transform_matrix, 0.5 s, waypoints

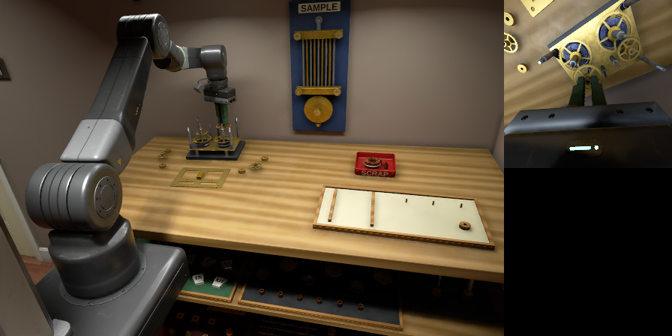R 790 3 118, 0 0 -100, 36 93 0, 10. Base. Camera -381 -472 592, 84 27 -47, 27 -96 -8
matrix: -0.934 0.358 0.001 0.790 0.358 0.934 -0.003 0.003 -0.002 -0.003 -1.000 0.118; gripper: 0.010
base: 0.000 0.000 0.000

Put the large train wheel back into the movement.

matrix: -0.934 0.358 0.002 0.793 0.358 0.934 -0.004 0.004 -0.003 -0.003 -1.000 0.112; gripper: 0.000
